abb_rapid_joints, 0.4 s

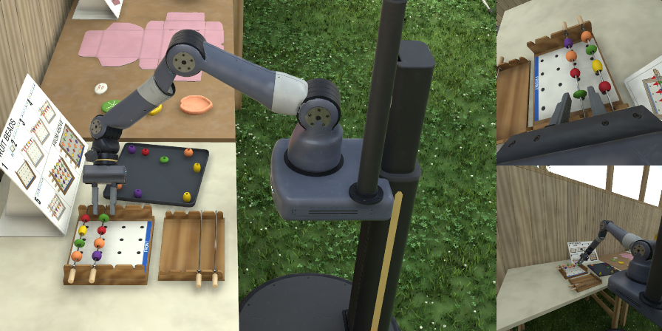R joints 6 74 58 51 65 -126, 630 94 69, 1 70 -71, 100 -1 0, 34. Torso joints 590. Base. Camera 316 1633 1376, -4 -80 -60, -100 3 2
MoveAbsJ [6.4,73.7,58.3,50.6,65.0,-125.6], vmax, fine, tool0;
g_MoveTo 33.8;
Set_torso [590.2];
Set_base [0.0,0.0,0.0];

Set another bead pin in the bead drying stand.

MoveAbsJ [-0.1,61.5,73.6,45.8,54.4,-120.2], vmax, fine, tool0;
Set_base [0.1,-0.1,0.0];
